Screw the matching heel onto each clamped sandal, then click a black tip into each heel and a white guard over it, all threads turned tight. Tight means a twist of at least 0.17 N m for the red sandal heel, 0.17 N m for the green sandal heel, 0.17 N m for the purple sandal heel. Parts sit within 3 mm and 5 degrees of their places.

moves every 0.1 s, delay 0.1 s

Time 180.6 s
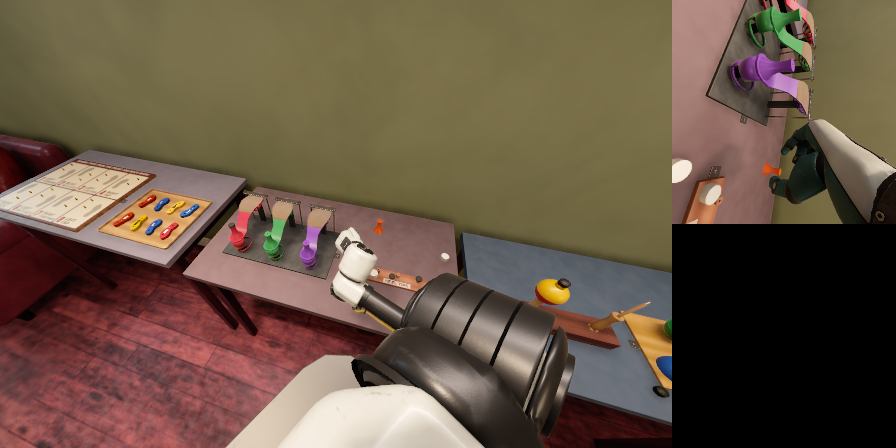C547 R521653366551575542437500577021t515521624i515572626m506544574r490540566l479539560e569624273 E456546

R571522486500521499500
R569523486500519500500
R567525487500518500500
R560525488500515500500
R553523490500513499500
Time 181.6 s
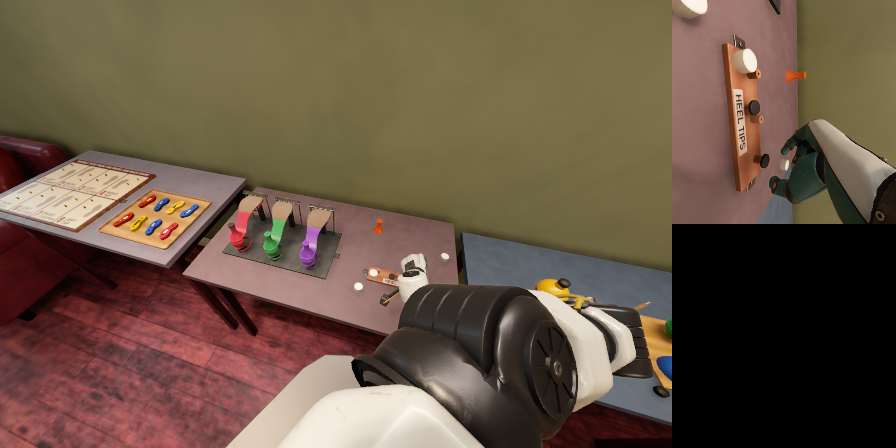C547 R572674354565575514478500598021t515521624i515572626m506544574r490540566l479539560e597593278 E456546

hold
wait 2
R497499501
R497499502
hold
hold
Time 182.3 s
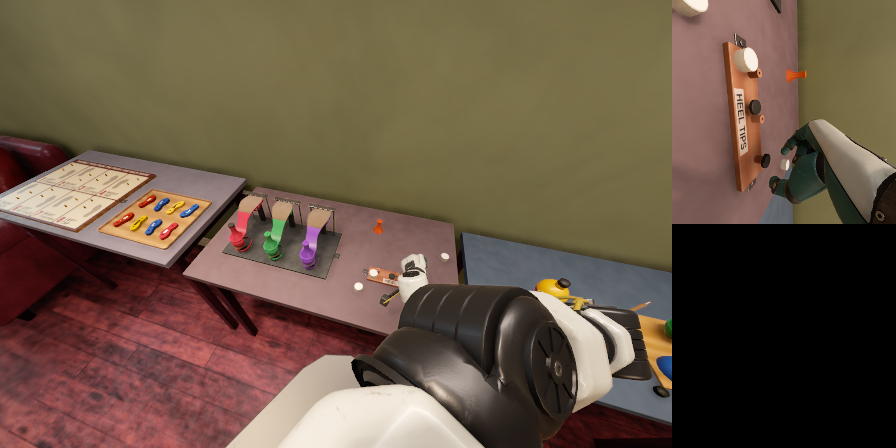C547 R572674354565575515478500598021t515521624i515572626m506544574r490540566l479539560e597594278 E456546

hold
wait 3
R498505500
R498511500
R498516500
R499514500
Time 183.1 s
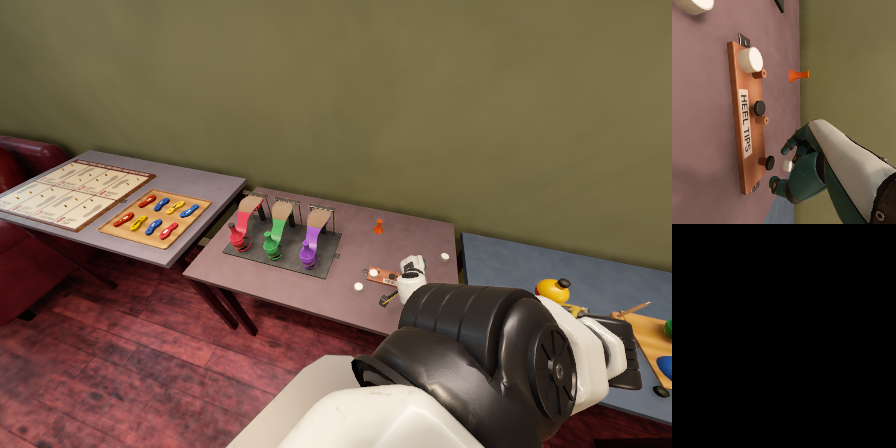C547 R572677354565575514478500598021t515521624i515572626m506544574r490540566l479539560e596597276 E456546

R499509500
R499503500
hold
hold
Rt500505500i500494500
hold
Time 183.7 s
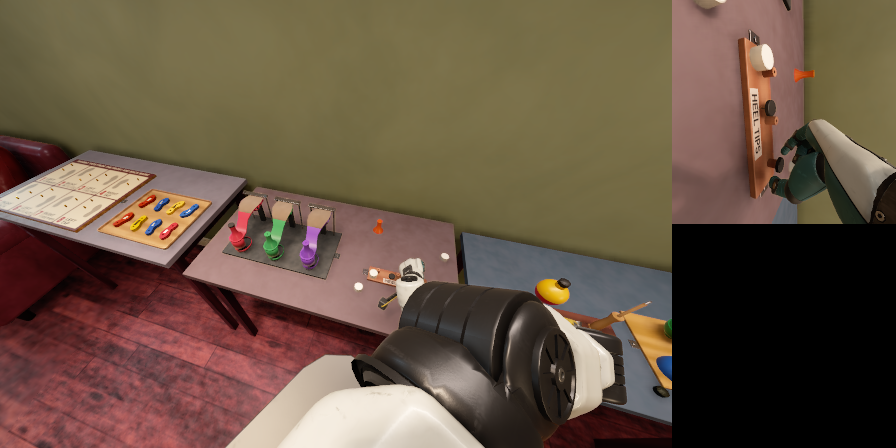C547 R572680354565575514478500598021t515521624i515572626m506544574r490540566l479539560e593602273 E456546

Rt500505500i500493500
Rt500504500i500493500
Rt500504500i500493500
Rt500504500i501493500
Rt500502500i501495499
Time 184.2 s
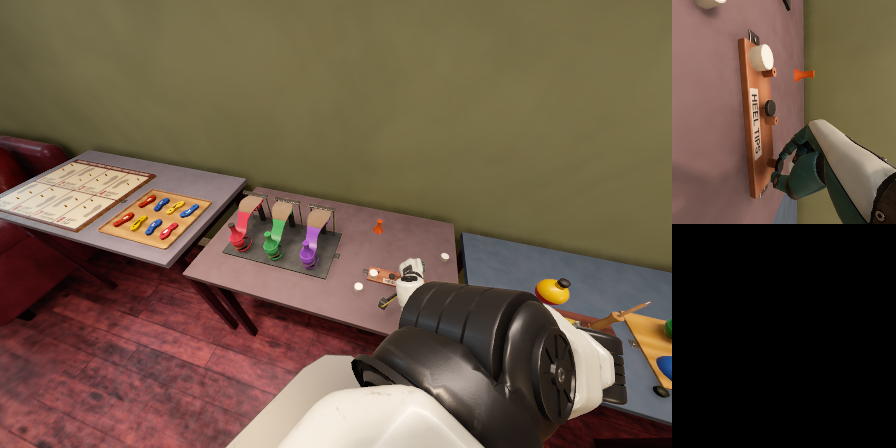C547 R572680354565575515478500598010t515528625i515563627m506544574r490540566l479539560e593602273 E456546

Rt500506498i501491497m500500499r500500499l500500499
Rt501511497i502487495m500500497r500500497l501500497
Rt501512496i502486495
Rm500500497r500500497l501501497
Ri502487496m500500497r500500497l501500497
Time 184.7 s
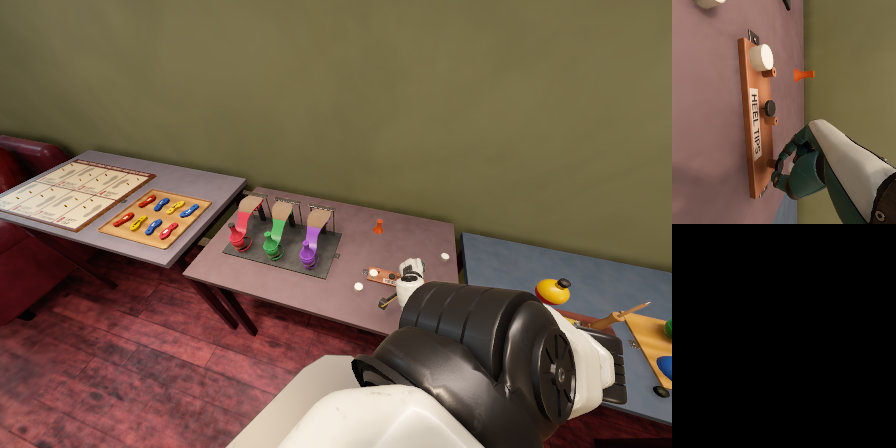C547 R572680354565575515478500598009t515529624i515561626m506544571r490540563l479539557e593602272 E456546

Rm500500497
Rm500500497r500500497l500500498
hold
Rm500500497r500501497l500501498
R499497500
R499492500m500500497l500501498
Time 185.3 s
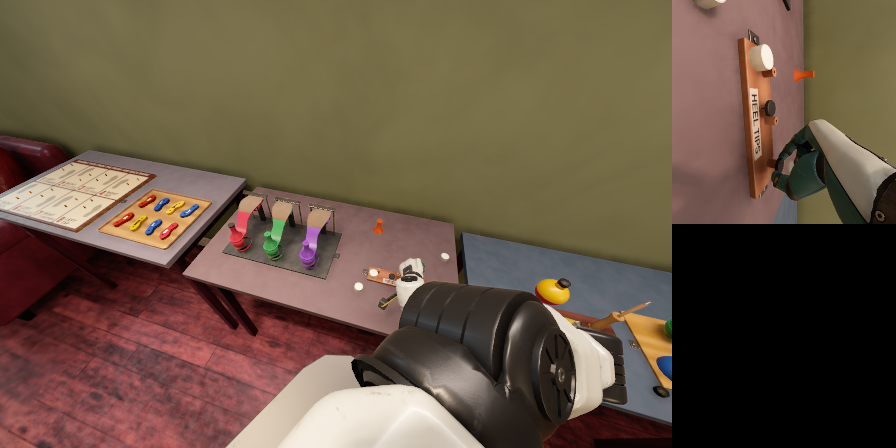C547 R572680354565575515478500598009t515529624i515561626m507544566r490541558l479540553e593602273 E456546

R497485500
R487477502500497499500m500501498r500501499l500501499
R475470505500494499500
R459464509500490500500
R448463511500487500500m500500499r499501499l500501499
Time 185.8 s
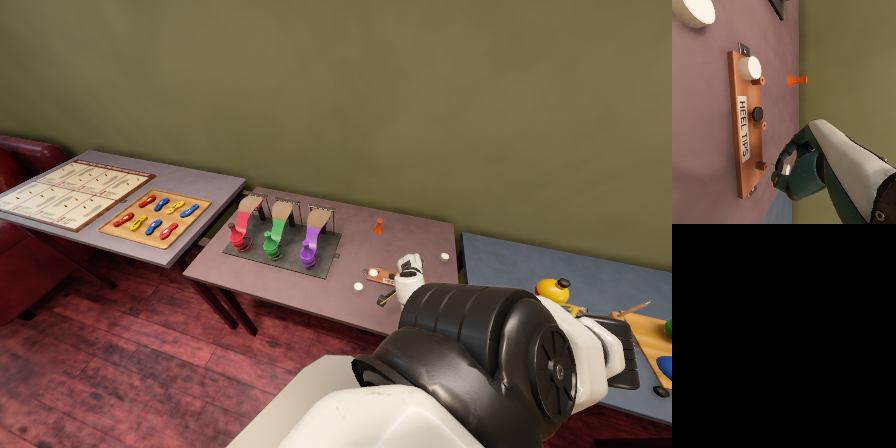C547 R568673355565574517474500597009t515528624i515561626m507545564r490542557l478541551e595597277 E456546

R440465512500484500500
R437467511500483500500
R434470511500481500500
R434472512500480500500
R433475513500478500500
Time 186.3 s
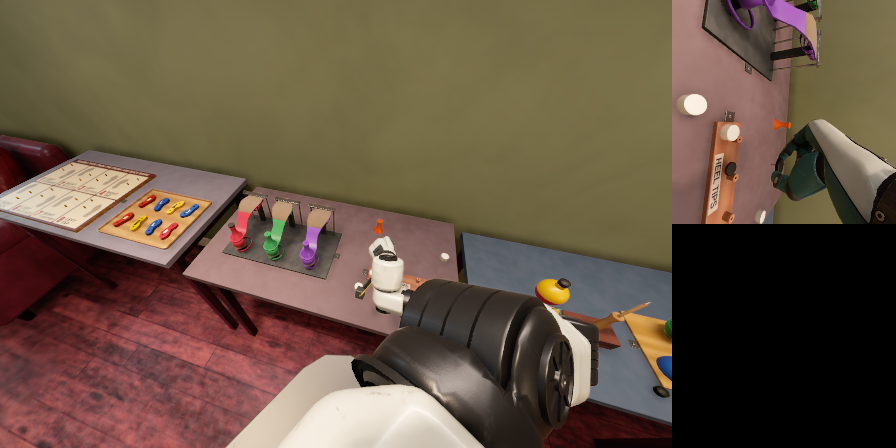C547 R541657361558574532451500587009t515528624i515561626m507545563r490543556l478542551e588606278 E456546

R433476512500478500500
R433479512500477500500
R431480512500477500500
R432483512500477500500
R432485512500477500500
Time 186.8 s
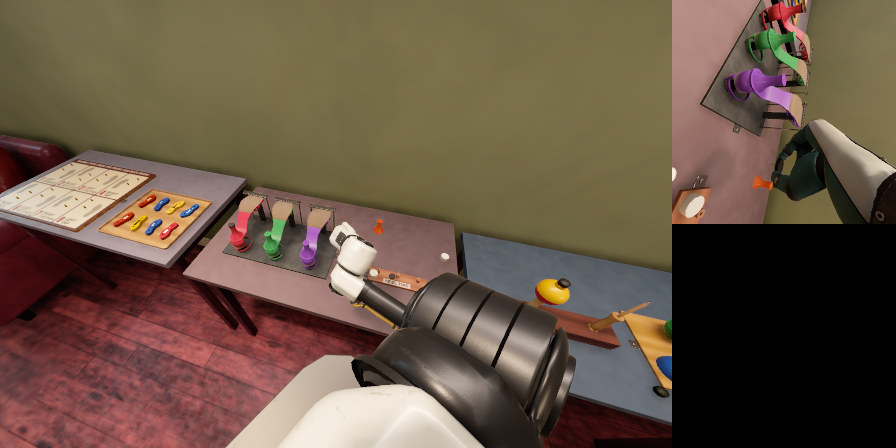C547 R509646369543575551423500564009t515528624i515561626m507545563r490543556l478542551e562627276 E456546

R432487512500477500500
R431490512500478500500
R431492512500479500500
R431494512500480501500
R432497512500481501500
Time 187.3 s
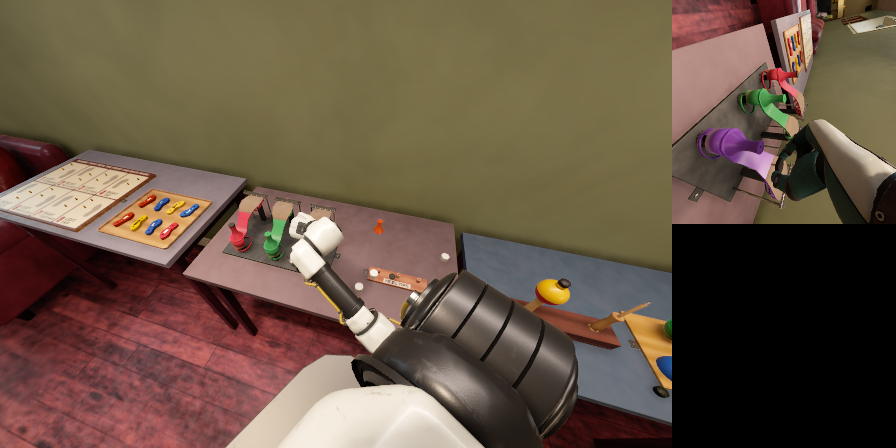C547 R473641376521575563405501530009t515528624i515561626m507545563r490543556l478542551e525634282 E456546

R433500511500483501500
R440503509500486500500
R450505507500489500500
R467506505500493500500
R481506502500496500500
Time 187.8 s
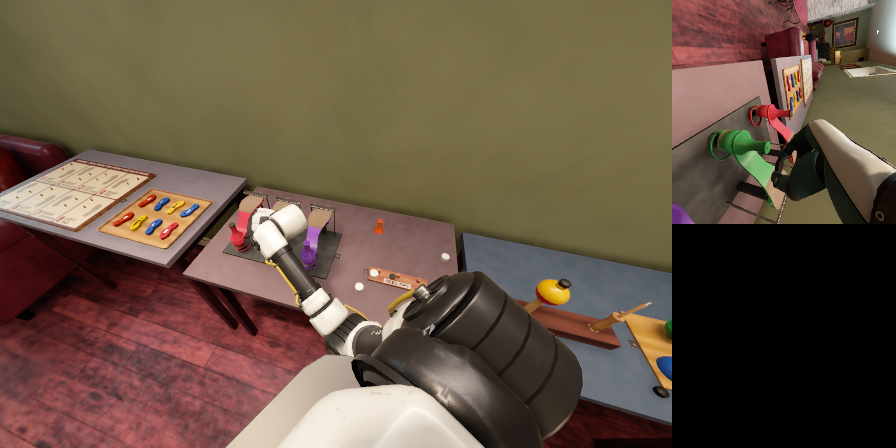C547 R446642382506575566400501508009t515528624i515561626m507545563r490543556l478542551e507630287 E456546

R492503500
hold
R500498499501500501500
hold
hold
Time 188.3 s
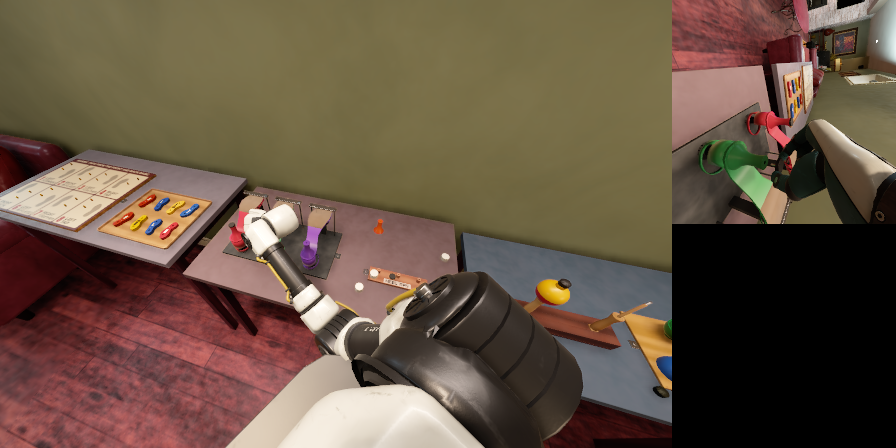C547 R441644383503575566400500504009t515528624i515561626m507545563r490543556l478542551e503628288 E456546

hold
hold
hold
R502498498
hold
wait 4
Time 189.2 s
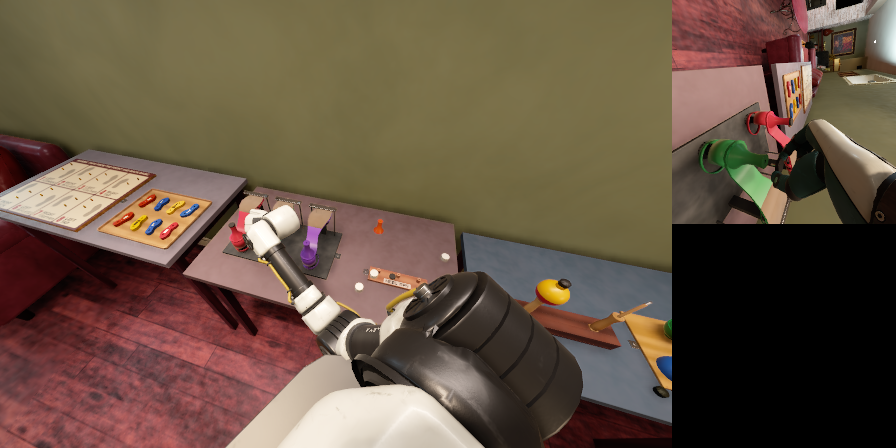C547 R441644383503574567400500504009t515528624i515561626m507545563r490543556l478542551e504629288 E456546

hold
R499500498
R499501498
R499503498
R499503499
R499504499
R500504499
